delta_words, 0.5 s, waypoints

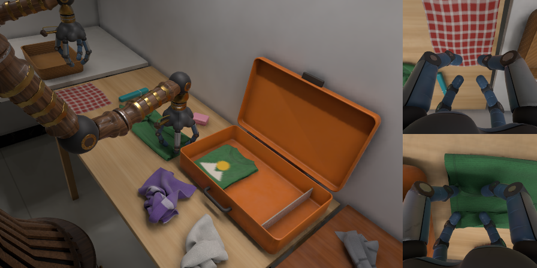R -33 829 1000, 0 100 0, -5 0 100, 69, tips 0 -45 179, 45 0 179, 0 44 179, -44 0 178. L -532 661 1353, 0 100 0, -99 0 11, 50, tips 0 35 179, 35 0 179, 0 -34 179, -34 0 179. Base. Camera 850, 5 61 79, 100 -8 0

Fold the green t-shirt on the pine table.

R down 4 tipaway 0 close 60t500526490i466500485m500466486r534500487 L right 0 open 1t500500500i500500500m500500501r500500500 B500500500
